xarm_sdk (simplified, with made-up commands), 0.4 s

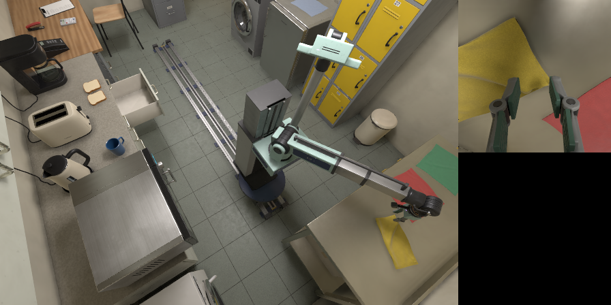R 717 279 934, 0 0 -100, -67 74 0, 36. Base. Camera 441 -641 2154, -38 24 -89, 51 86 1
arm.set_servo_cartesian([717.2, 279.3, 934.2, -179.9, 0.1, -137.6])
arm.set_gripper_position(323)
base.move(0.0, 0.0, 0.0)

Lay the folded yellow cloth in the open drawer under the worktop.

arm.set_servo_cartesian([712.8, 268.1, 939.2, -180.0, 0.2, -117.5])
base.move(-0.1, 0.0, 0.0)
